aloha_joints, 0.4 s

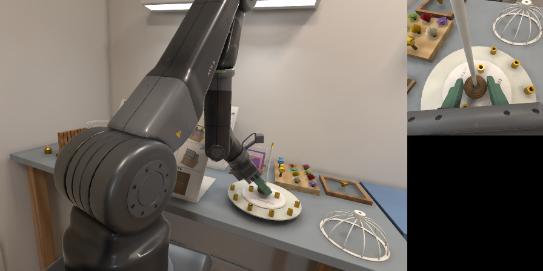R joints 14 46 122 -113 41 -15, 469 -218 858, 24 -68 -69, -94 -33 0, 42. Torso joints 449. Base. Camera -157 -173 1162, 93 26 -25, 29 -95 9
[0.253, 0.806, 2.130, -1.976, 0.712, -0.258, 0.38, 0.449, 0.000, 0.000, 0.000]

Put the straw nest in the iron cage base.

[0.258, 0.837, 2.127, -2.013, 0.721, -0.218, 0.52, 0.449, 0.000, 0.000, 0.000]
